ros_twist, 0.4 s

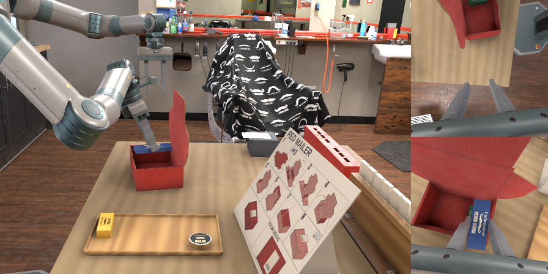R 552 -89 145, 37 5 -93, 12 -99 0, 44. L 607 271 257, 0 0 -100, -100 -1 0, 50. Base. Camera 397 -1377 594, 24 92 -31, 97 -24 3

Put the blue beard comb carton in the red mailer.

right_twist: {linear: {x: 0.025, y: 0.245, z: -0.015}, angular: {x: 0.00, y: 0.00, z: -0.07}}
right_gripper: {position: 0.039}
left_twist: {linear: {x: 0.000, y: 0.002, z: 0.000}, angular: {x: 0.00, y: 0.00, z: 0.00}}
left_gripper: {position: 0.050}
cmd_vel: {linear: {x: 0.000, y: 0.000}, angular: {z: 0.000}}
